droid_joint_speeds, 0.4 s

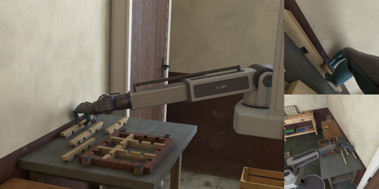R joints -26 79 239 -69 -48 56, 862 240 39, 38 -45 -80, 91 3 42, 27, tips 15 27 122, 24 68 123, 6 68 123, -9 31 78, -18 32 70. Torso joints 656. Base. Camera -90 1948 614, 34 -91 -22, -93 -36 3

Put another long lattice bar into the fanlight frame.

[0.00, -0.04, 0.009, -0.04, 0.02, 0.06, 0.82, 0.000, 0.012, 0.000, 0.000, -0.009, 0.000, 0.000, -0.015, 0.000, 0.000, 0.000, 0.000, 0.000, 0.000, 0.000, 0.000, 0.000, 0.000, 0.000]
